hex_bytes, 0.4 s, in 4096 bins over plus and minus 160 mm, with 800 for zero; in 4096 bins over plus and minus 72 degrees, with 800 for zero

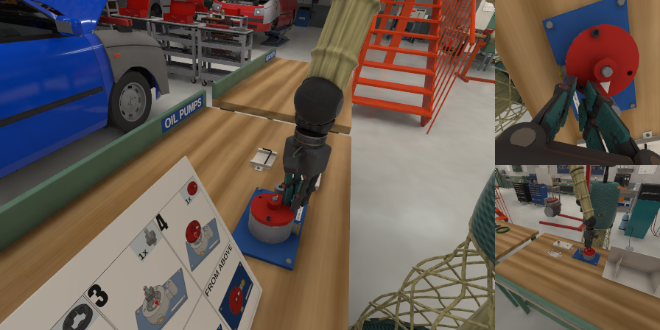R 142 386 464, 0 100 0, -62 0 78, 16. Base. Camera 477, 4 55 84, 100 -8 0

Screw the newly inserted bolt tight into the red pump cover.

82E8807FB8027FB27BDC2800800800
